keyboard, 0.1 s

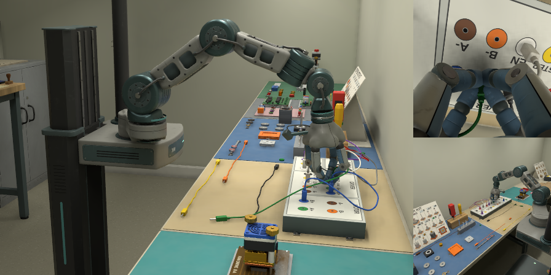R 326 453 1354, 12 99 1, 65 -8 75, 4, tips 0 -8 156, 9 0 157, 0 15 154, -19 0 155. Base. Camera 525, 0 24 97, 100 -1 0

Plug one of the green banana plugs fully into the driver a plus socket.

> r2 j1 x4 thumb 0 -17 7 index 23 0 12 middle 0 17 10 ring -17 0 10
